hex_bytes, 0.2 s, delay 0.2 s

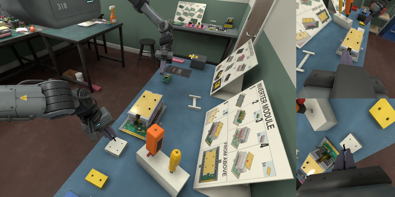R -124 489 340, 35 93 10, -79 35 -51, 8. L 91 408 697, -14 50 -85, -99 0 16, 0. Base. Camera 584, 3 65 76, 100 -4 0

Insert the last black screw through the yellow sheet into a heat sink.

6ED6D87E2A15782BE5ED4800800800800800800FF8800800800
